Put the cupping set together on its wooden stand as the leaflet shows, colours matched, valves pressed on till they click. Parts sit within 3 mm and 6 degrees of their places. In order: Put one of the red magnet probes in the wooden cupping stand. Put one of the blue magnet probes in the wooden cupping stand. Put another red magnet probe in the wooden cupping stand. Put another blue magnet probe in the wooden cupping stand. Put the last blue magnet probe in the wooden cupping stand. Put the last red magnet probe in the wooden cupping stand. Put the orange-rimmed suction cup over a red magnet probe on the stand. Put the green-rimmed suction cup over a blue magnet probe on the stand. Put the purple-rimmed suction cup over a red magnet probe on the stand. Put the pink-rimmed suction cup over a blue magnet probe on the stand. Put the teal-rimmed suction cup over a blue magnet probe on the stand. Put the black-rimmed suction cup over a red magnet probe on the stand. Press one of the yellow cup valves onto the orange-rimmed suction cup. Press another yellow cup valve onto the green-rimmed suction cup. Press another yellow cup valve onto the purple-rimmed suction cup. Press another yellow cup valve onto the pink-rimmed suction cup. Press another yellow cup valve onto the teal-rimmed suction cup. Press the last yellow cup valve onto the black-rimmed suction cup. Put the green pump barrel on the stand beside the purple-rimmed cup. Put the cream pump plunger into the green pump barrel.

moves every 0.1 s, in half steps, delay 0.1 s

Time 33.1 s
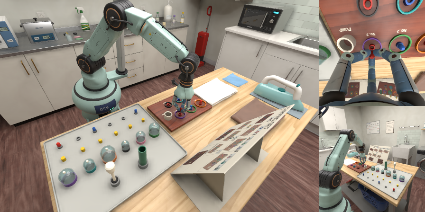C541 R538632395499600500600501504008t500489646i510506646m489506646e466532427

R498512502497500496500
R497522505495500495500
R497522505495500497500
R498516502
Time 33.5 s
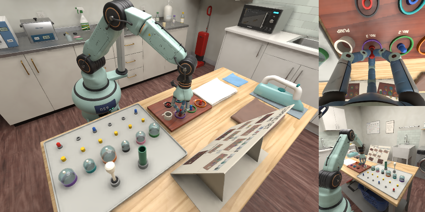C541 R538635396502600498600498504008t500489646i510506646m489506646e466532427

R500514500
R500512500
R500508500
hold
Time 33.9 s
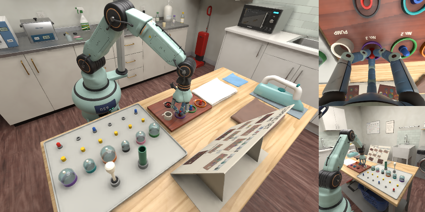C541 R538638396502600497600498504008t500489646i510506646m489506646e466532427

hold
Rt500511494i484491490m516491490
Rt500504498i494497497m506497497
Rt500499500i501500500m499500500
Rt500497500i503502500m497502500
Rt500495500i504502500m496502500
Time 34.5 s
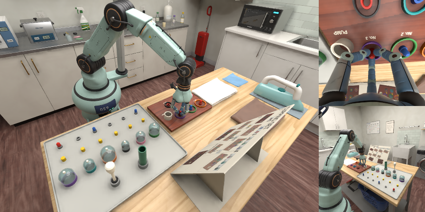C541 R538638396502600497600498504011t500487646i511507647m487507646e467533427

Rt500488500i511506500m490506500
Rt500490500i509505500m492505500
Rm495503500
Ri502501500
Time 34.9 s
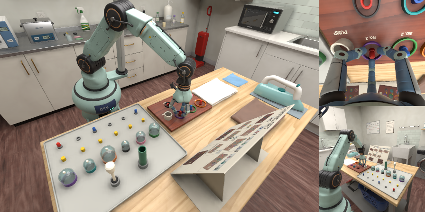C541 R538638396502600497600498504031t500476646i520512646m479512646e467533427

hold
R500496500
R498480500
R488462502t500503500i498499500m503499500
R456458504t500503499i495497498m505497498
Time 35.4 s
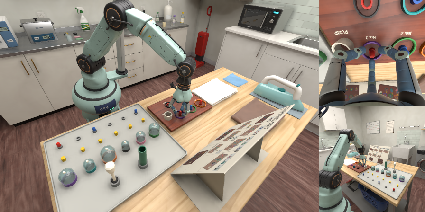C541 R538636396502600497600498504033t500475646i521512646m479512646e466532427

R420466506500498502500t500503500i498499500m502499500
R398480507502496502500t500504499i493496498m506497498
R392492508502494502500t500500501i501500501m499501501
R392498508t500504499i494496498m506496498
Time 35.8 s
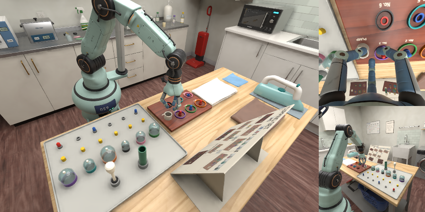C541 R523629397502600498600498506025t500479646i517510646m483510645e454522430

R392500508503496504500t500499501i503502501m497501501
R392500508503496504500
R392502508502496502500m496502502
R394510510503496504500
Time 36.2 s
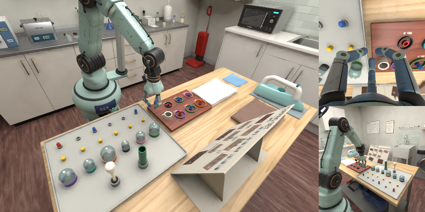C541 R499629399501600499600499509023t500480646i517510646m483510645e438513435

R402516508501496504500
R432524506
R462528504
R484518500
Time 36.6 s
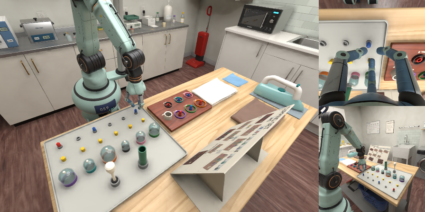C541 R479632401501600500599499512027t500479646i519511646m481511647e428509439

hold
hold
R500500500
R500504500
R502516498
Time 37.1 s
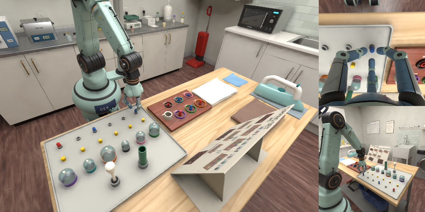C541 R477634401500600500599500512027t500479646i519511646m481511647e429510439

R502528498
R502528498
R500522500
R498512500
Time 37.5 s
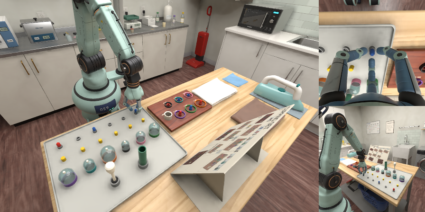C541 R477639401500600500599500512027t500479646i519511646m481511647e432511436

R500504500
hold
Rt500505500i497498500m505498500
hold
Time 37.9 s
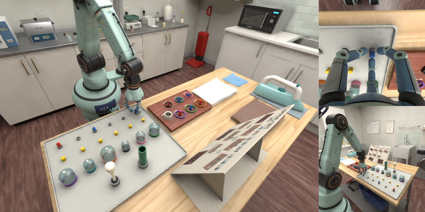C541 R477641401500600500599500512027t500479646i519511646m481511647e433511435

Rt500505500i496498500m505497500
Rt500505500i496498500m505497500
Rt500505500i496498500m505497500
Rt500505500i496498500m505497499
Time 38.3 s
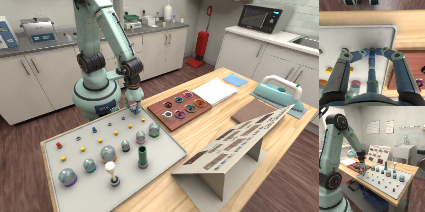C541 R477641401500600500599500512014t500486647i514508646m487507647e433511435

Ri496498500
Rt500503498i496498498m505497497
Rt500509495i488493493m513492492
Rt500515491i481489487m520488486
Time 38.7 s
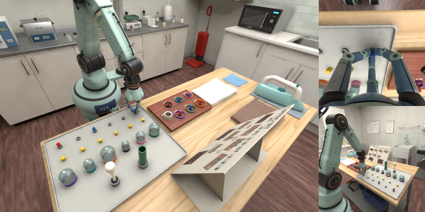C541 R477641401500600500599500512010t500488647i513507647m489506647e433511435

R500498500t500516490i480488486m522488485
R500486500t500516491
R504470501
R520456511t500513494i483491490m518490489
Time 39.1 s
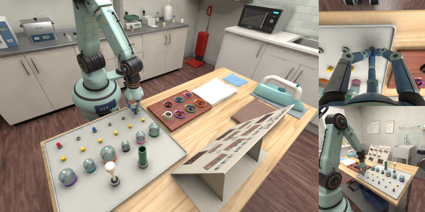C541 R477639401500600500599500512008t500489646i512507646m490506646e432511436

R540450522t500510495i486492492m515492491
R566458533
R583472542t500512493i484491490m517490489
R592484547t500514492i482490488m519489488
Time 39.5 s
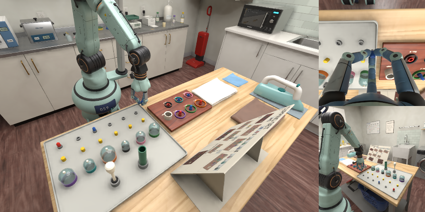C541 R488629407500600499599500512008t500489646i512507646m490506646e430510439

R594490547502498500500t500515491i480489487m521488486
R594496547
R596500548
R594500549
